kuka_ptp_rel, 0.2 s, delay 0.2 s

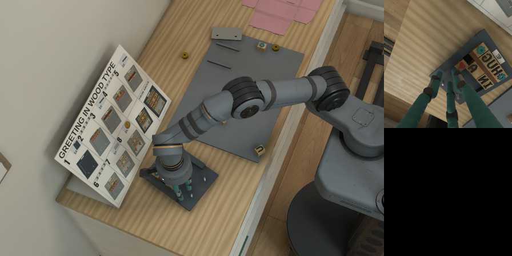R joints 16 -62 57 65 -15 70 128, 522 305 42, -7 2 -100, 97 -24 -7, 32. Torso joints 724. Base. Camera 142 825 1644, 24 -40 -88, -91 -41 -6

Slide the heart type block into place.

PTP_REL {A1 -0.73, A2 1.53, A3 0.47, A4 -1.03, A5 -0.30, A6 0.74, A7 -0.99}
GRIP(31.2)
